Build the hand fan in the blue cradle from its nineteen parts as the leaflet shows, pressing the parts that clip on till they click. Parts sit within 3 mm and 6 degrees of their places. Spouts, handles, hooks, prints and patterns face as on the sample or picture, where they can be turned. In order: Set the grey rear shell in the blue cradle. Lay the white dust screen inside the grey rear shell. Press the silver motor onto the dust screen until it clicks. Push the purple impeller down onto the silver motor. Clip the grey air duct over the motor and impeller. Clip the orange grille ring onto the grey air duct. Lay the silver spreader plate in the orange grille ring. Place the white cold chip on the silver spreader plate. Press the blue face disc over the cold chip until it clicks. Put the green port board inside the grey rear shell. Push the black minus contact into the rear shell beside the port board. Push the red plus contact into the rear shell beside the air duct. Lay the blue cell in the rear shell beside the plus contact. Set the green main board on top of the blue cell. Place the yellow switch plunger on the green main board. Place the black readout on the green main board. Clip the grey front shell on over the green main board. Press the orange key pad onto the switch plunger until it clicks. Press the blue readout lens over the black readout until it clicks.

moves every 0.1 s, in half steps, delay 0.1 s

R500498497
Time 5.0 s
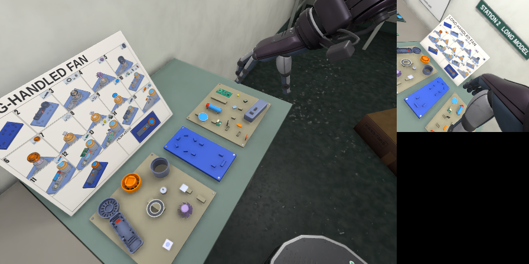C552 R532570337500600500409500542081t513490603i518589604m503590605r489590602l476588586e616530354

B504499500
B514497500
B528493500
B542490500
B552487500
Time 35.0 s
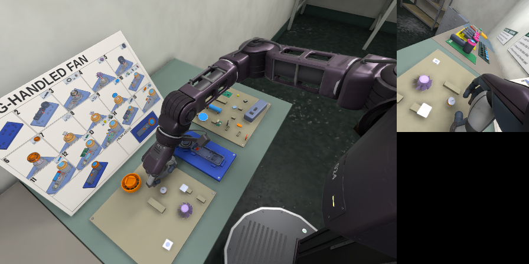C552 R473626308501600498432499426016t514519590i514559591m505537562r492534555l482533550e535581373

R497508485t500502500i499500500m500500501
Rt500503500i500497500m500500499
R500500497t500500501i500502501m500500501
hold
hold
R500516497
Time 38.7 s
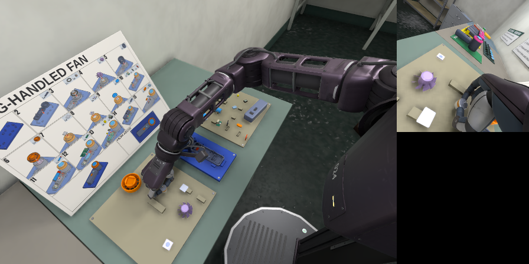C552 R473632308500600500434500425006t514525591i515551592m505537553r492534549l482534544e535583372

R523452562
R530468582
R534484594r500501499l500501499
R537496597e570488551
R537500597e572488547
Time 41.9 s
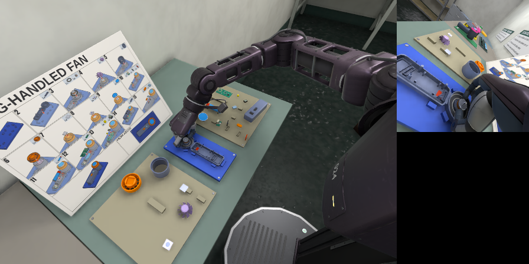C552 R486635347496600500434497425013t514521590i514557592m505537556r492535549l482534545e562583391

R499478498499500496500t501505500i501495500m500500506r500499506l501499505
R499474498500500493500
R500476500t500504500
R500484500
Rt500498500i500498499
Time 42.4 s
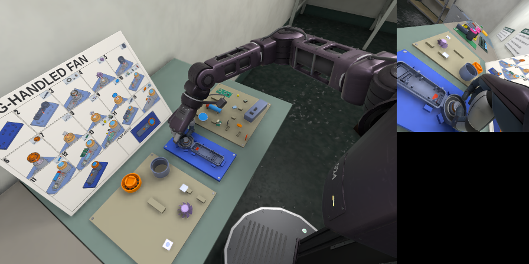C552 R486631347499600500434500425006t515526590i515553592m505537562r492533555l482533550e561580391

Rt500501499i500495498m500500499r500500499l500500499
Rt500503500i500498500m500500501r500500501l500499500
Rt500501500i500499500r500501500
Rt500503499i500496499m500500499r500501499l500500499
Rt500500499i500499500m500501500r500501500l500501500
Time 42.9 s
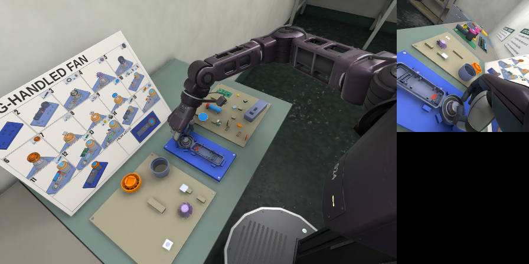C552 R486630347499600500434500425003t515527590i515550591m505536562r492534555l482532550e561580391

Rt501504498i501496498m500500498r500500499l500501499
Rt500500501i500502501m500500501r500499501l500500501
hold
hold
R500510497
R500520497
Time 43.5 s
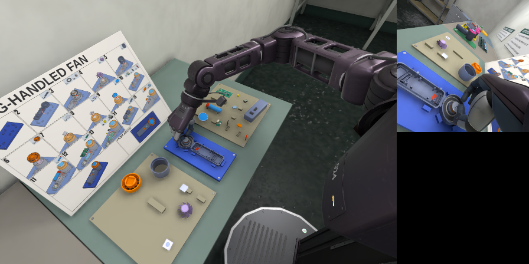C552 R486630347499600500434500425001t515529590i516549592m505537562r492533556l482533550e561581391

R500524497
R502522499
R500520500e499502498
R503528500i499501501
R502536503500500497500
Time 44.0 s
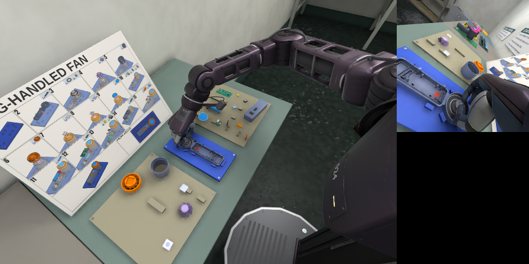C552 R486634347499600500433499425002t515528589i516549590m505537562r492533556l482533550e561581390

R502542503t501503501i500498501m500500499r500500499l500500499
R502540503t501506500i501495500m500500497r500500498l501500498
R502540503t501509499i501492499r500500497
Rm500500497l501500498
Rm500500497r500500498l500500498
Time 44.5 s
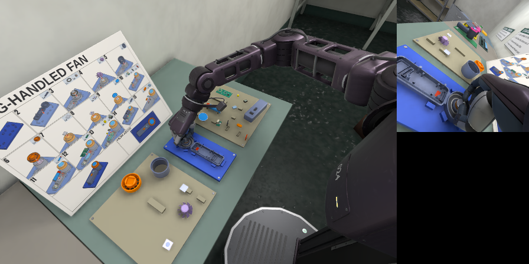C552 R486635347498600500433499425001t514529586i516549587m505537560r492533553l483533548e561582390

Rr500500498l500500498
R501530502
R500516500m500500497r500500498l500500498
R499502498t501506501i500496502r500500498
R499490496t501504501i500498502r500500498l500501498
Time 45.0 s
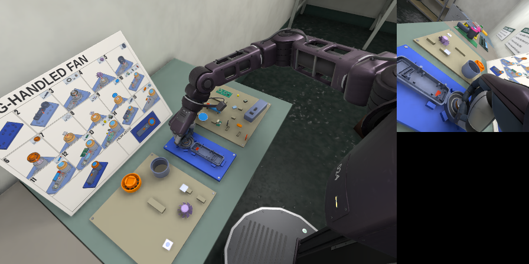C552 R486635347499600500433499425000t514531587i516546587m505537556r492533550l482533545e561582390

R499480496t501503500i500500501l500500499
R499472496t501499500i499503501m500500502r500500501l501500501
R501466494t501494502i499507502m500499506r500500503l500499503
R502462486500500503500t500493502i499508502m500499506r500501505
R503462460t499489502i498511501m500500505
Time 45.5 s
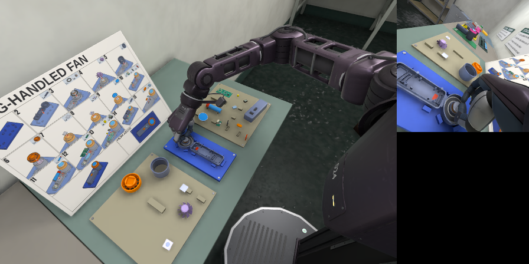C552 R486629346500600500434500425002t515529590i515551591m505536558r492533551l482533546e561579391

R504466425498500504500i499508500m500501503r500501503l500500501
R505474395498500504500t499494501r500500502l500500501
R506480379499500506500t500498500l500500501e452494478
R506486379l500500501
R507488381498500504500t500500499l500500502
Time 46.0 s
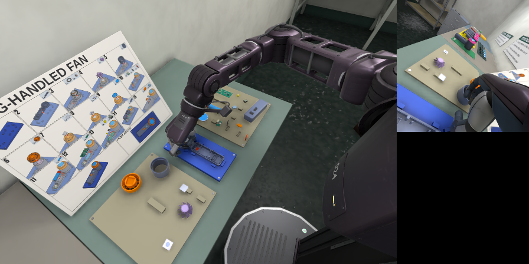C552 R487622326496600499433497425016t514519591i514560591m505537562r492534555l482533548e551577387

R507490378498500504500
R508492380498500504500
R505496399498500504500
R505504429498500504500
R504510462
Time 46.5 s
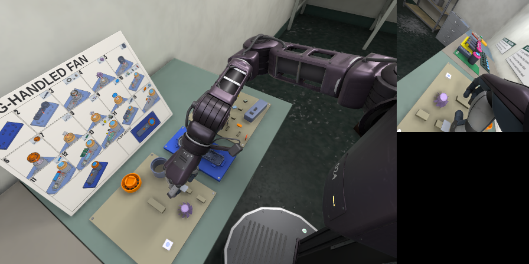C552 R488620299493600498434494425016t514519590i514560591m505537562r492534555l482533550e537581376

R504508485500500503500
hold
hold
R499500498
R499504498
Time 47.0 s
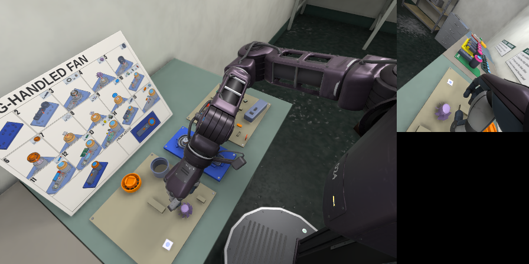C552 R489622296492600498434493426016t514519590i514560591m505537562r492534555l482533550e537583375

R496522495501500494500
R496542491503500490500
R493560488503500488500
R493562488504500489500e487522479
R496550491502500493500
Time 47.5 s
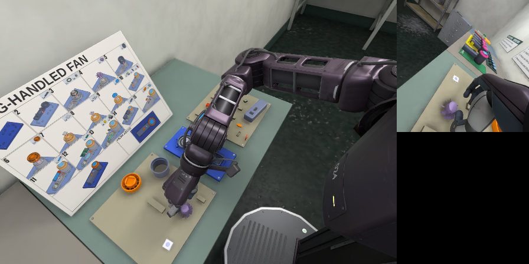C552 R488632294499600499433499425016t514519590i514560591m505537562r492534555l482533550e535587371

R499532496
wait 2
R500500497
R500500497
hold
Rt500505500i500495500
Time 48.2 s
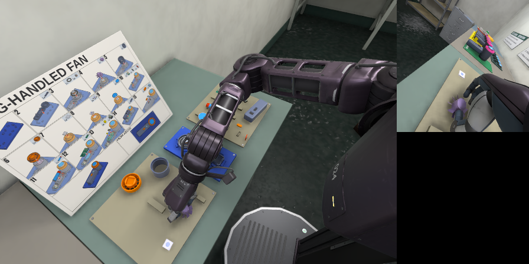C552 R487636294500600500433500425016t514519590i514560591m505537562r492534555l482533550e535589370

hold
Ri501495500
Ri501495500
Ri501495500
Rt500497500i499500500
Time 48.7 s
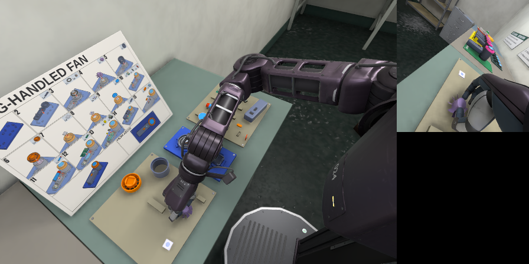C552 R487636294500600500433500425008t514524591i515553592m505537562r492534555l482533550e535589370

Rt501501499i500499499m500500499r500500499l501500499
Rt501504498i501496498m500500497r500500497l501500498
Rt501507498i501493497
Rm500500497l501500498
Rt500506498i501493497m500500497r500500498l501500498
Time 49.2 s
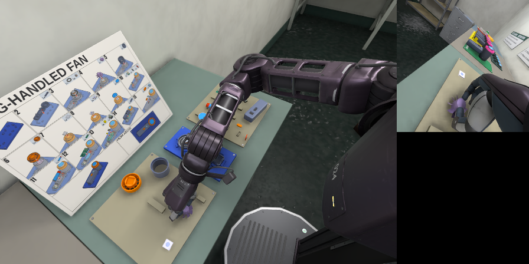C552 R487636294500600500433500425008t515524590i515552591m506537559r492534553l483533548e535589370

Rr500500498
Rm500500497r500500498l500500498
Ri501493497r499500498l500500498
hold
R500498497m500500498r500500498l500501498
R500492497
R500482503
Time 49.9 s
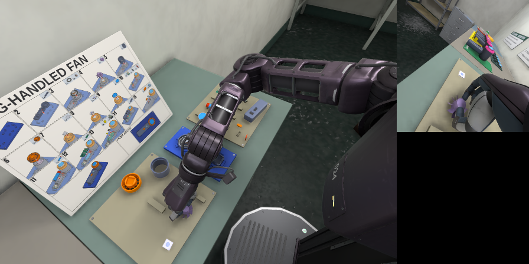C552 R487636294500600500433500425007t514525590i515552591m506537555r492533549l482533544e535588370

R499470523m500501499r500501499l500501499
R500460550
R501460579
R498466598
R498474608m500500499r499501499l500501500
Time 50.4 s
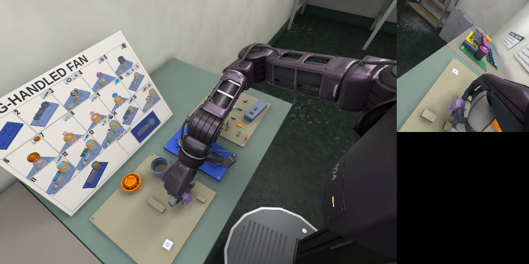C552 R487628305500600500433500425008t514525590i515552591m506538553r492534548l482534543e542582379

R497476611
R500476612
R499478613e560474538
R499482610
R498486598
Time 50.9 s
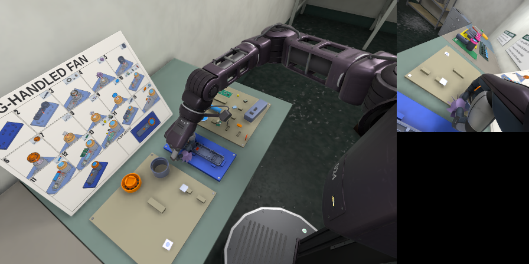C552 R487622333500600499433499425008t514524590i515552591m506538552r491535547l482535543e557576390

R499496573501500502500
R499508543
R500510517
Rt500504498i501495498r500501500
Rt500502499i500497499m500500501
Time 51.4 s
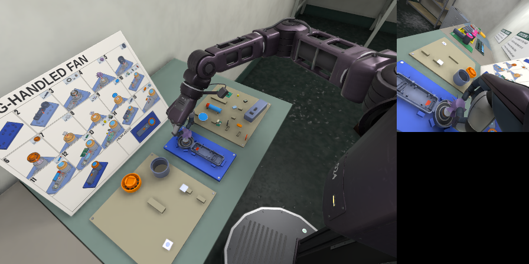C552 R486623347499600500433499425008t514524591i515552591m506538552r491535547l482535543e561576392

Rm500500502r500500501l500499501
Rm500499503r500499502l500499502
R499506498502500499500
R498518497504500495500
R498524497502500493500
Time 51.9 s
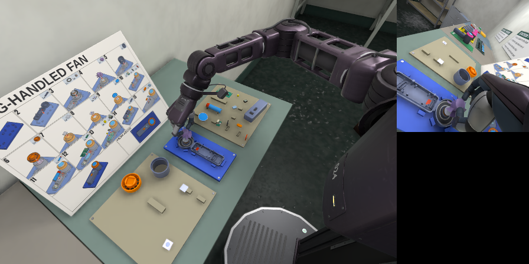C552 R486624347500600501433501425007t514524591i515552592m506537555r491535549l482534545e561576391

R498522497502500496500
R499516498
R502512499
R502508499
hold
